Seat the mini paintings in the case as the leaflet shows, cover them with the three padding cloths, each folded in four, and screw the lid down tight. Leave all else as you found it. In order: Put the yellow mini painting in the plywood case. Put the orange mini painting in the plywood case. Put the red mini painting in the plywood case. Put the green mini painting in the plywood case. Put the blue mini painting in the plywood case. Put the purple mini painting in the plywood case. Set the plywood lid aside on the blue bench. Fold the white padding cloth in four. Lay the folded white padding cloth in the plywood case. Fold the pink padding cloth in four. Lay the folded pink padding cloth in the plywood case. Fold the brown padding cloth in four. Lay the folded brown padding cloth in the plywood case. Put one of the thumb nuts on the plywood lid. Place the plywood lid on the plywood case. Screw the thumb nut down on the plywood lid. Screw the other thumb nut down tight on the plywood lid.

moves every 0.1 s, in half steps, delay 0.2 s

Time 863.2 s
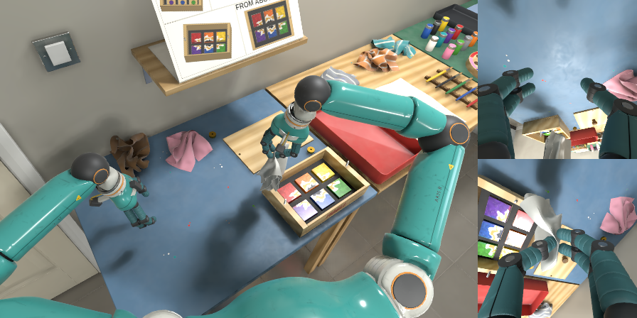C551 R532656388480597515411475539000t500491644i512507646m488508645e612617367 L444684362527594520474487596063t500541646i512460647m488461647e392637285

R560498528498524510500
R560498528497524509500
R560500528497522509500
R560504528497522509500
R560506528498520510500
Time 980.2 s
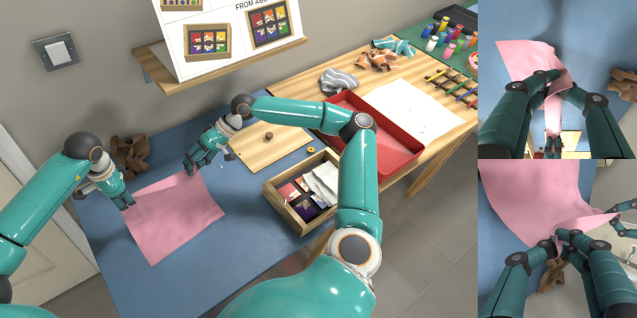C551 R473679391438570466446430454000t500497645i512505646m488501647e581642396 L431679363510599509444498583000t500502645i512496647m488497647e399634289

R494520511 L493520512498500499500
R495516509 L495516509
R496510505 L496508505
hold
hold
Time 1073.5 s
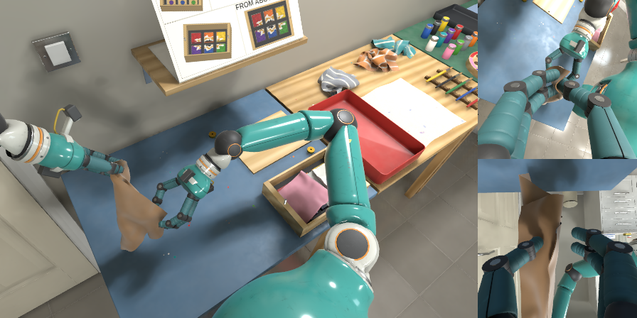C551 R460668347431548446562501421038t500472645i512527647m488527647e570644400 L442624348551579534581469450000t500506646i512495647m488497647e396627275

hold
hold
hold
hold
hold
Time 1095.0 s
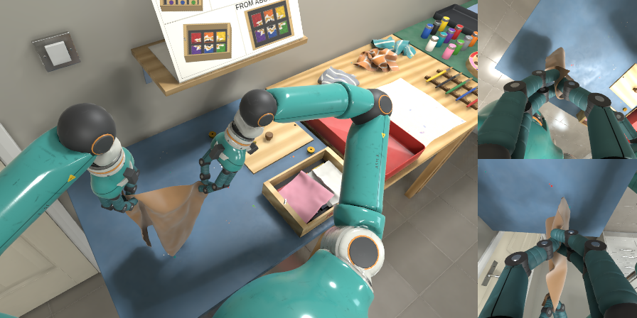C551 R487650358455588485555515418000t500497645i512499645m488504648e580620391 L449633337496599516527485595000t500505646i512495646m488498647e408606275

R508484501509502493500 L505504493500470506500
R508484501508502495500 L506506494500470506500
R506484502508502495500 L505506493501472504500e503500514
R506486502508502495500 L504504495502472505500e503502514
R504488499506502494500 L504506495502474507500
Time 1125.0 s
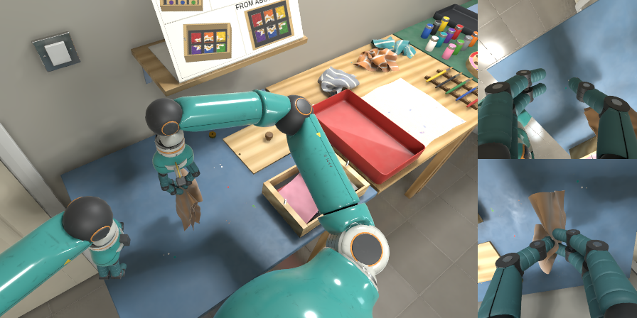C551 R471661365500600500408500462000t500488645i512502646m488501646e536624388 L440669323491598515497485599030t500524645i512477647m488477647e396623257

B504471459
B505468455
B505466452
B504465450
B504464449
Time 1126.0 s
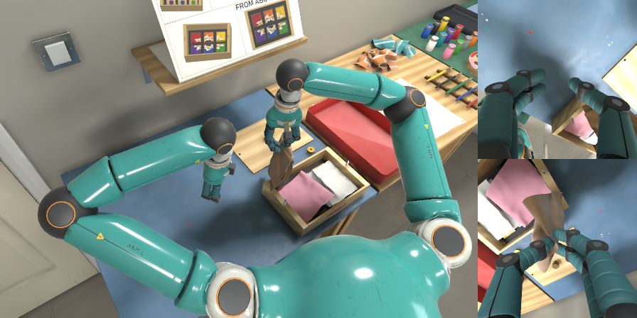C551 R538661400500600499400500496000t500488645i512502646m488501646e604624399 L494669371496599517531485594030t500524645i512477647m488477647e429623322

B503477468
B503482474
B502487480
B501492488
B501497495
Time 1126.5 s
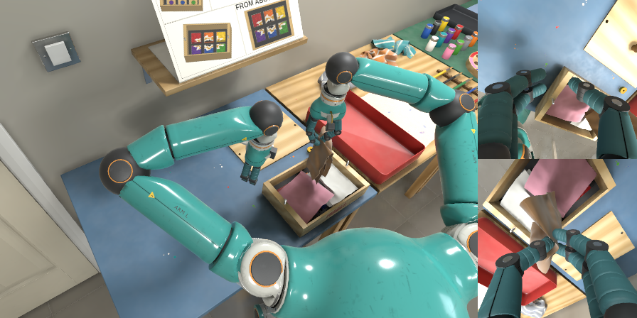C551 R565661406500600499400500509000t500488645i512502646m488501646e633624397 L517669383499599517542485589030t500524645i512477647m488477647e448623345

hold
hold
hold
hold
hold
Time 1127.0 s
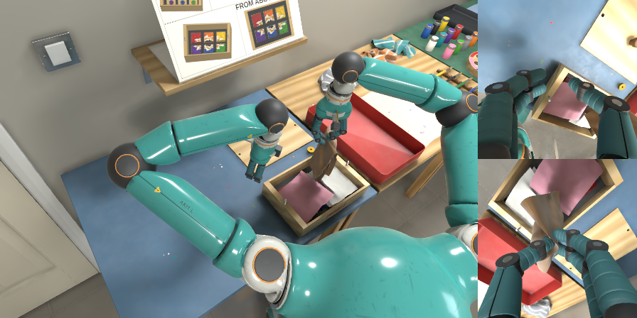C551 R567661406500600499400500510000t500488645i512502646m488501646e637624396 L519669384499599517544485589030t500524645i512477647m488477647e451623348

hold
hold
hold
hold
hold
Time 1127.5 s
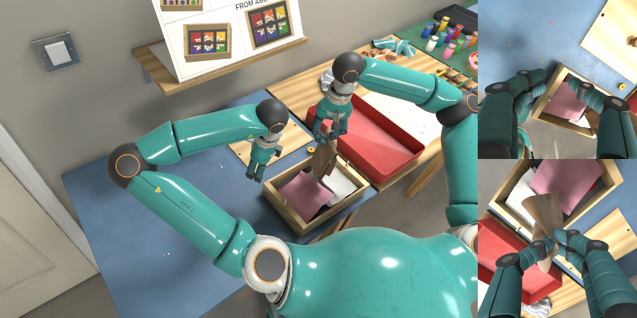C551 R567661406500600499401500510000t500488645i512502646m488501646e637624396 L520669384499599517544485589030t500524645i512477647m488477647e452623348

hold
hold
hold
hold
hold
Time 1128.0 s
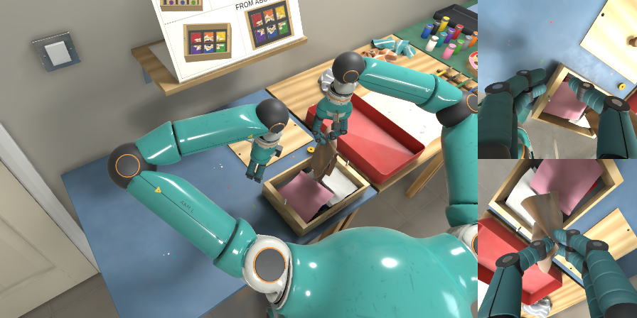C551 R567661406500600499401500510000t500488645i512502646m488501646e637624396 L520669384499599517544485589030t500524645i512477647m488477647e452623348

hold
hold
hold
hold
hold
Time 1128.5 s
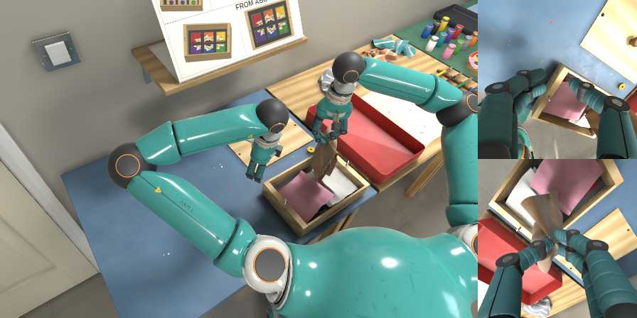C551 R567661406500600499401500510000t500488645i512502646m488501646e637624396 L520669384499599517544485589030t500524645i512477647m488477647e452623348

hold
hold
R495500507500506500500
R490498516500514500500
R486498522500520500500
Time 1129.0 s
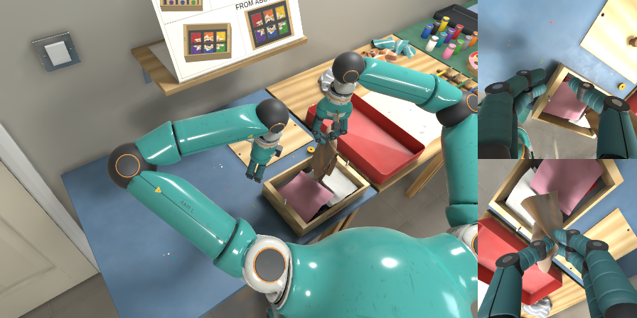C551 R567661407500600499401500511000t500488645i512502646m488501646e637624396 L520669384499599517544485589030t500524645i512477647m488477647e452623348

R483498524501524498500
R482498525501526498500
R482498525502526501500
R484500526502528501500
R485500524502528501500
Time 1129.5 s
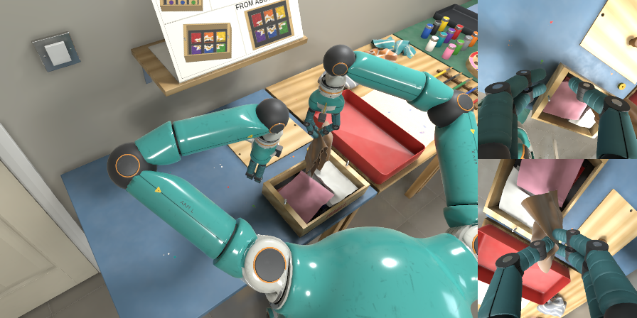C551 R563661413500600499405501531000t500488645i512502646m488501646e632624396 L520669384499599517544485589030t500524645i512477647m488477647e452623348

R486500522500526500500
R486500521500526500500
R488502521502528501500
R489502519504528501500
R489502519504528501500e487492495
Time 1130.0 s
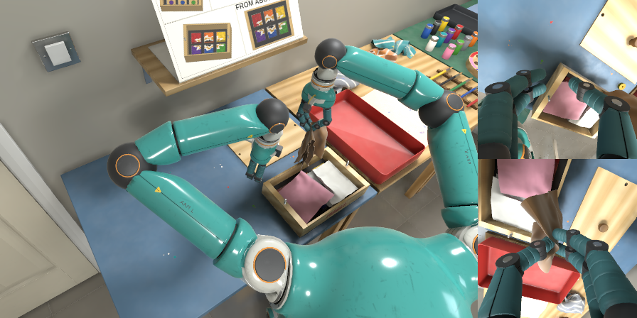C551 R559661419500600499416500555000t500488645i512502646m488501646e626624396 L520669384499599517544485589030t500524645i512477647m488477647e452623348

R488504517504526501500
R488504515503526503500
R493506514503524503500
R495506513503522503500
R495504509501518503500
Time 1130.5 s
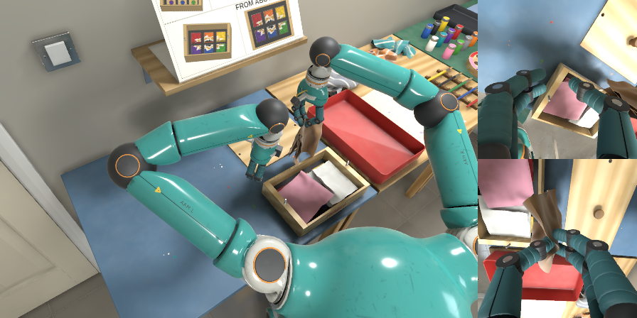C551 R556661424498600502434497575000t500488645i512502646m488501646e622623395 L520669384499599517544485589030t500524645i512477647m488477647e452623348

R495504507502514501500
R496504505502512501500
hold
hold
hold
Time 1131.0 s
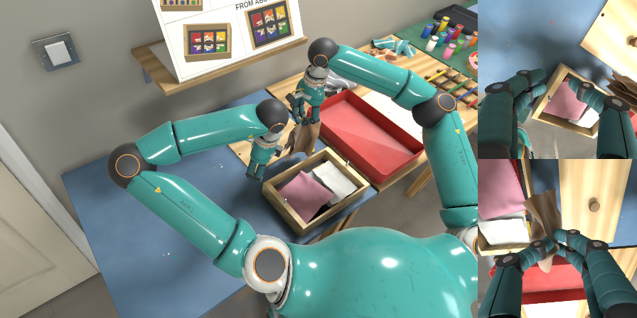C551 R555663426497600504445495584000t500488644i512502646m488501646e621623395 L520669384499599517544485589030t500524645i512477647m488477647e452623348

hold
hold
hold
hold
hold
hold
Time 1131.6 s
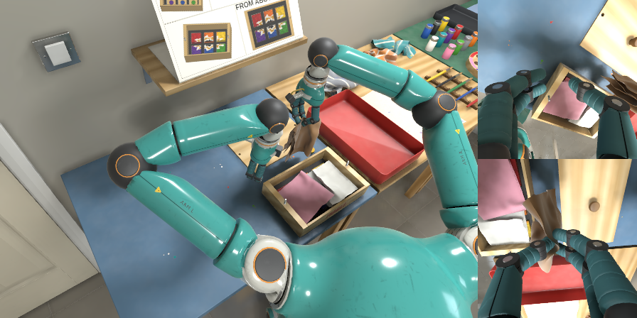C551 R555663426497600504445495583000t500488644i512502646m488501646e621623395 L520669384499599517544485589030t500524645i512477647m488477647e452623348

hold
hold
R502510501505502504500
R504522499510502508500
R508530495514500509500
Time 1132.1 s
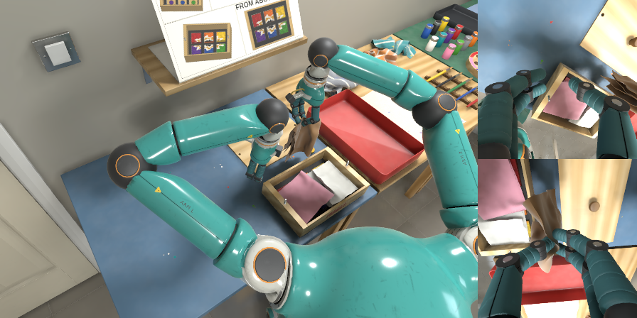C551 R555663426497600504445495583000t500488644i512502646m488501646e621623395 L520669384499599517544485589030t500524645i512477647m488477647e452623348

R510532489515500512500e554504505
R513530481513500511500
R518526475512500509500
R522522470510500508500
R522518468508500507500
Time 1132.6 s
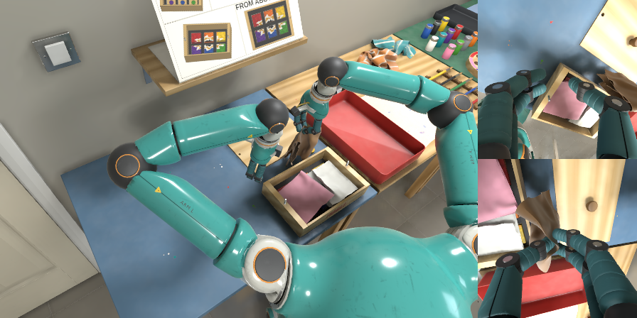C551 R557670424489598517447480582000t500488644i512502646m488501646e634625397 L520669384499599517544485589030t500524645i512477647m488477647e452623348

R522518468507500505500
R522518468505500504500
R522518468505500504500
R523518466505500504500
R523518466505500504500
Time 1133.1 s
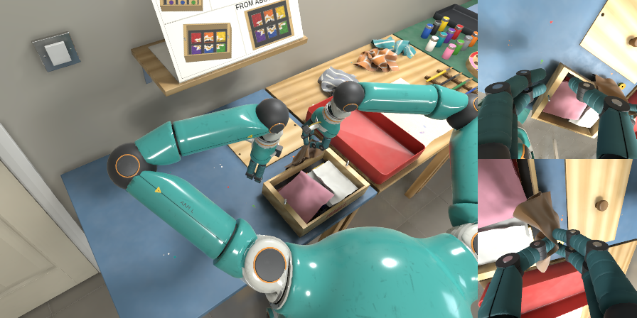C551 R563676416483595525448470580000t500488644i512502646m488501646e646626396 L520669384499599517544485589030t500524645i512477647m488477647e451623348

R522516468505500504500e529496491
R523514466503500503500
R523514466503500503500
R522514468503500503500
R519514471504500501500
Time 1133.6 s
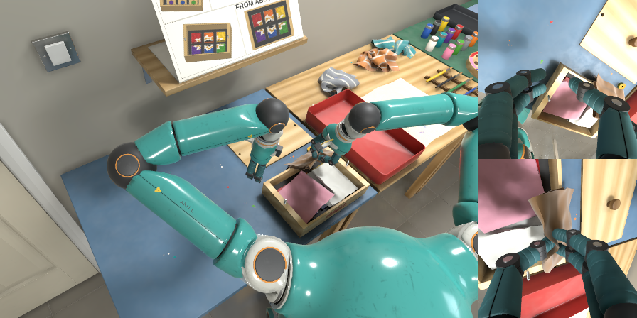C551 R569681406480593530450464579000t500488644i512502646m488501646e654626394 L520669384499598517544485589030t500524645i512477647m488477647e451622348

R518514475
R514514478500500500500
R511512483
R509510488
R505508493
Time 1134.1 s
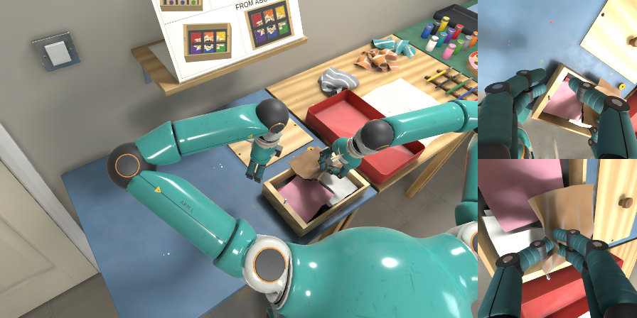C551 R574685399478592532450461578000t500488644i512502646m488501646e659627393 L520669384499599517544485589030t500524645i512477647m488477647e451622348

hold
R500500500
hold
hold
R503502497502500501500
R507506492
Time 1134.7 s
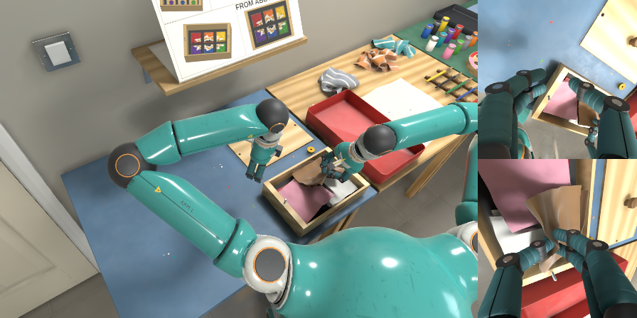C551 R575687397478592532450461578000t500488644i512502646m488501646e660628392 L520669384499599517544485589030t500524645i512477647m488477647e451622348

R509510488502498501500
R509514486503498503500
R509516486
R509514488
R506514489
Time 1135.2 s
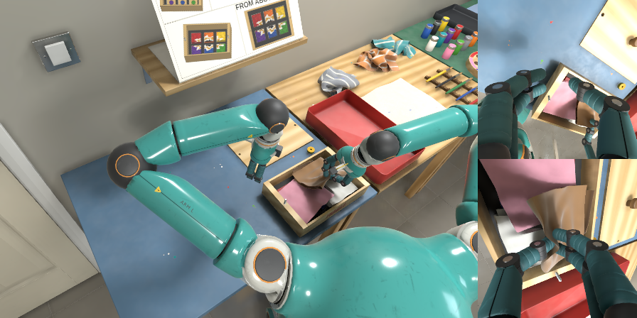C551 R577689395477591534450459577000t500488644i512502646m488501646e662629392 L520669384499599517544485589030t500524645i512477647m488477647e451622348

R505514491
R505512493
R504508495e501498498
Re499496497
R500502500
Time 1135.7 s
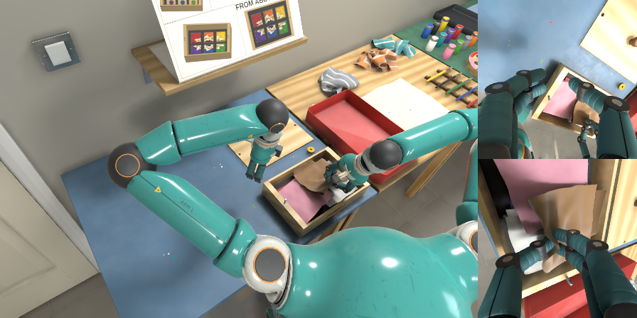C551 R579692392477591534450459576000t500488644i512502646m488501646e663631392 L520669384499599517544485589030t500524645i512477647m488477647e451622348

hold
R500500500
hold
Rt500522489i500484491m500482490
R501500498495500496500t500515493i500492495m500491494
R503500499492500493500t500501498i500507499m500507498
Rt500491501i500518501m500517500
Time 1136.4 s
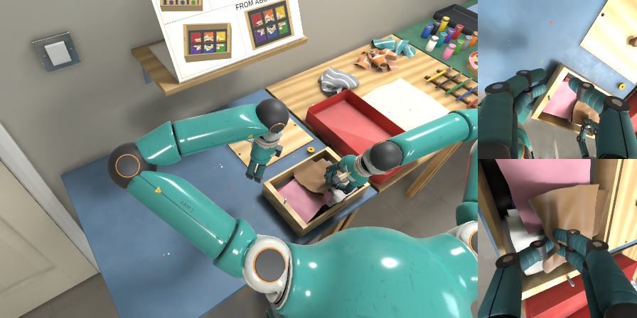C551 R579693392477591534450459576000t500488645i512502646m488501646e663630392 L520669384499598517544485589030t500524645i512477647m488477647e452623348

Rt500488501i500519501m500520500
R500500500498500499500m500517501
R501500498t500495501i500506501m500508501
R502498494493500495500
R506496489487500489500m500499500
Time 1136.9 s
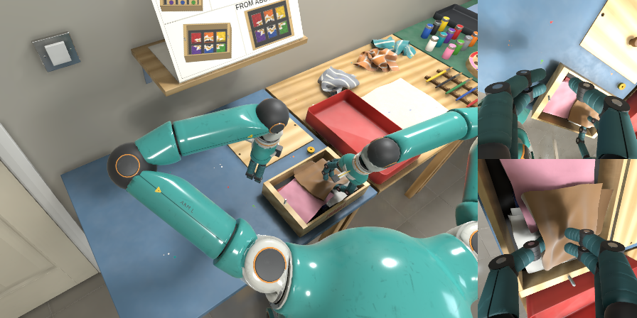C551 R579693391480593530449464578024t500479645i512520646m488519646e662630392 L520669384499598517544485589030t500524645i512477647m488477647e452623348

R509494488485500488500m500499500
R511490487486500491500
R511484487488500491500
R509480488492500493500
R505478493493500495500
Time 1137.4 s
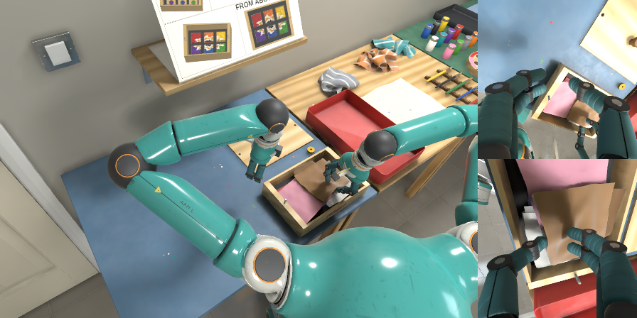C551 R581692388487597520447476581027t500477646i512521647m488521646e661629392 L520669384499599517544485589030t500524645i512477647m488477647e452623348

R503476497493500495500
R502474501493498495500
R501474503495496496500
R502476505495494496500e500486494
R506476506495492496500
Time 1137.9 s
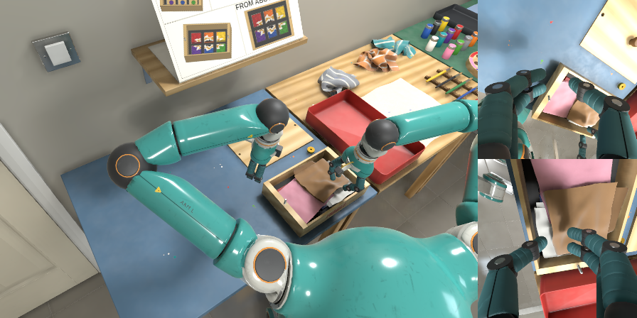C551 R583685387492599513445485582027t500477646i512521647m488521646e660626391 L520669384499599517544485589030t500524645i512477647m488477647e452623348

R506476506497492497500
R505478508497490497500
R505480510498488495500
R505480510499490497500
R505484508499490497500
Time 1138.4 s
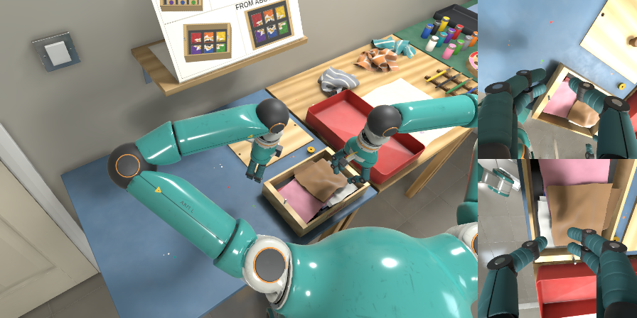C551 R584679388494599508438490578027t500477646i512521647m488521646e661623390 L520669384499599517544485589030t500524645i512477647m488477647e452623348

R505486508501492498500
R502488507501494498500
R502492507500494500500
R501496504
hold
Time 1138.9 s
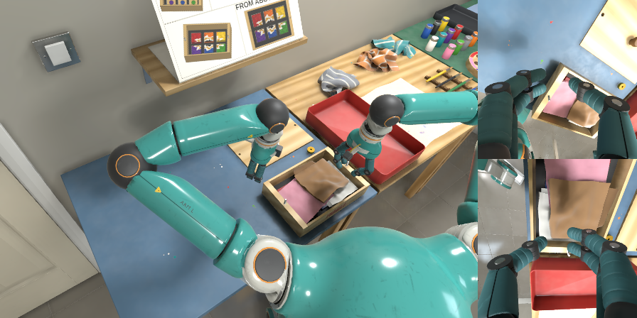C551 R586674390496600507432492573027t500477646i512521647m488521646e661623390 L520669384499599517544485589030t500524645i512477647m488477647e452623348

hold
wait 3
Rt500493503i500507502m500507503
Rt500476505i500523504m500524505
Rt500460503i500542502m500537503
Rt500456497i500543498m500544497
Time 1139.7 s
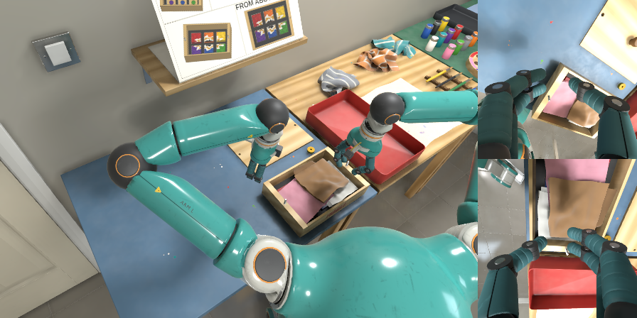C551 R586674391495600507431492572029t500476646i512522647m488522647e662623390 L520669384499599517544485589030t500524645i512477647m488477647e452623348

Rt500470495i500529496m500532495
Ri500516496
Rt500494498
hold
Rt500503499i500497499m500496499 Lt500505500i500496500m500495500
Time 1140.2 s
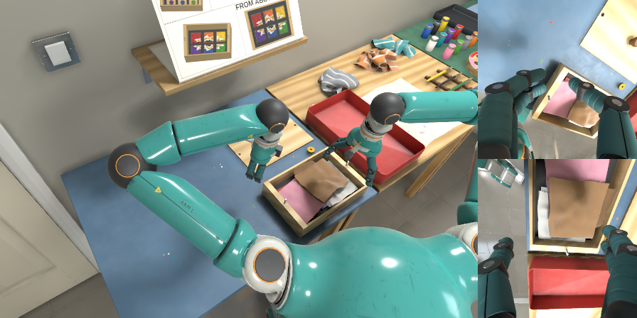C551 R586674391495600507431492572126t500427647i512570648m488572647e662623390 L520669384499599517544485589030t500524645i512477647m488477647e452623348

R497500508501494498500t500512500i500489500m500488500 L497500503500496500500t500510500i500490500m500490500
R496500516499486497500i500489500m500488500 L495502509500492500500
R494502521499482497500t500510500i500489500m500489500 L493504512498490499500
R495502526499480497500t500507500i500490500m500489500 L493502512498488499500
R494502528499476497500t500506500i500490500m500489500 L491502514498484499500
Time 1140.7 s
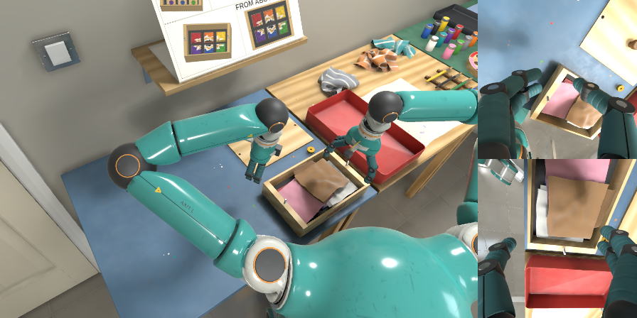C551 R585674393496600507427492568111t500435646i512564647m488563647e661623390 L519669385499599517541485590045t500532645i512469647m488469647e451623348

R492500529501474498500t500505500i500490500m500489500 L490504516500482500500
R492502529501476498500t500506500i500490500m500489500 L490506516500482500500
R492502529499476497500t500507500i500489500m500489500 L490506516498484499500
R492502529499474497500t500508500i500489500m500488500 L489504517499484497500
R492504529499474497500t500509500i500489500m500488500e487504506 L491506518501482498500
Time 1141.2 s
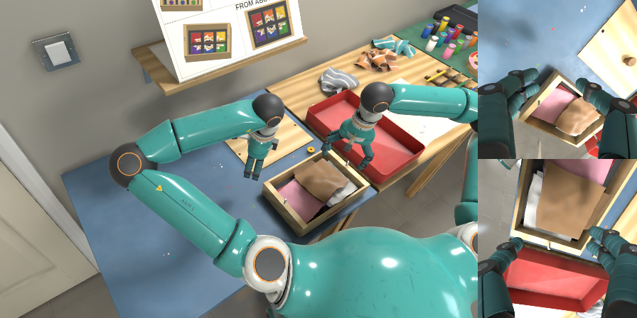C551 R583674400497600505414495550087t500445646i512549647m488547647e658627393 L517670389497599515527486595050t500534645i512467647m488467647e452624349

R492504529499476497500t500509500i500488500m500489500 L492506516500482500500
R492504529501476498500t500509500i500490500m500495500 L492506516500482500500
R492504529501476498500t500508499i500494499m500496499 L490506516500482500500
R490504528500474500500t500511499i500496499 L490506516501484498500
R490504528498474499500t500502499i500497499m500497499 L492506516501484498500
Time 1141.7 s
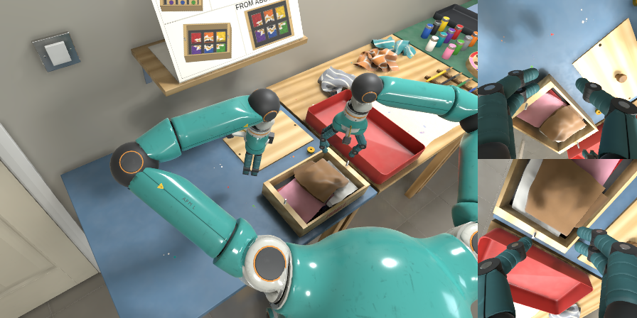C551 R581675408498600503404497528058t500457646i512533647m488532647e654629395 L514672394495599514511487599050t500534645i512467647m488467647e452625350

R490506528499476497500t500509499i500491499m500491499 L492508516500482500500
R489508530501476498500t500505500i500500501m500499500 L494508517500482500500
R489508530500474500500i500502501m500501501 L495508519501482498500
R490508528500474500500 L495508519501482498500
R490510528499476497500i500502500 L498510518501482498500
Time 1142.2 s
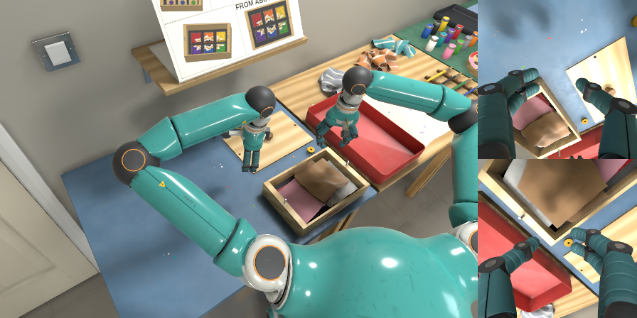C551 R578676416499600502400499504040t500468645i512525646m488525646e649632397 L512674398494599513494487599050t500534645i512467647m488467647e452625352

R490514528499476497500 L498510518501484498500e506496506
R490516528500474500500 L497510520500484500500
R490516528500474500500 L499510521500482500500
R490516528500476500500 L501512520501482498500
R490520526500476500500 L501512522503482499500
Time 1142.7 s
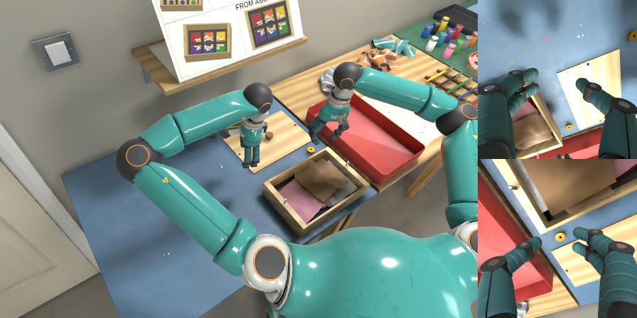C551 R575679424500600501402500479042t500470645i512529647m488528647e643635399 L511676404493599512477487596050t500534645i512467647m488467647e454625354

R489524524500476500500 L501512522503482499500
R490528522501476498500 L503512520501484498500
R491532520501478498500e486514503 L504510518500486500500
R492536516500482500500e490512503 L502510518500486500500
R494538511500486500500 L502510518501486498500
